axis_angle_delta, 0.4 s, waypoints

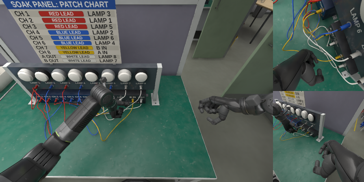R 348 -281 1028, -20 46 -86, 95 31 -6, 13, tips 17 27 106, 17 67 108, 6 44 74, -10 40 66, -21 39 59. L 478 55 910, 30 -77 -57, 0 -60 80, 11, tips 17 -29 105, 18 -65 107, 6 -44 74, -10 -40 65, -21 -39 59. Base. Head 0 47. Camera 70 -2 1485, 68 0 -73, 0 -100 0

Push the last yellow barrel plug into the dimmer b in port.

right position: 0.1 0.0 0.0; rotation: -0.59 -0.17 -0.79 0.2; gripper: 1.3; thumb: 0.0 0.0 0.0; index: 0.0 0.0 0.0; middle: 0.0 0.0 -0.1; ring: 0.0 0.1 0.0; little: 0.0 0.0 -0.1
left position: -3.3 5.1 3.5; rotation: 0.43 -0.17 -0.89 25.5; gripper: 1.3; thumb: 0.0 0.2 0.1; index: 0.0 -0.1 0.1; middle: 0.0 0.0 0.0; ring: 0.0 0.0 0.1; little: 0.0 0.0 0.1
base: 0.1 0.0 0.0
